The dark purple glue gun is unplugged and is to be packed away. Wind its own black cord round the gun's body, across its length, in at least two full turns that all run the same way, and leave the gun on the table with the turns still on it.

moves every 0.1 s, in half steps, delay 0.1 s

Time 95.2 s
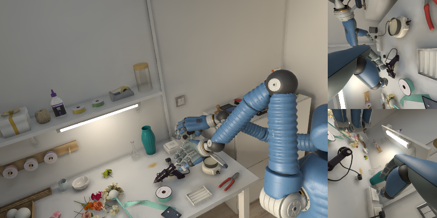C526 R503725604453577542413452490046t526539698i537610699m507611699r478612694e658735571 L494724528423563502487487402041t526459698i537392699m507392699r478392694e599590459

hold
hold
hold
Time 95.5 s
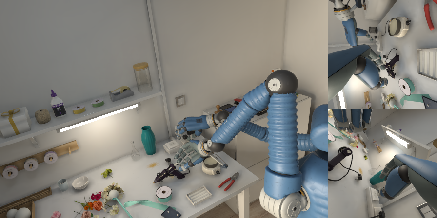C526 R503725604453577542413452490046t526539698i537610699m507611699r478612694e658735571 L494724528423563502487487402041t526459698i537392699m507392699r478392694e599590459

done
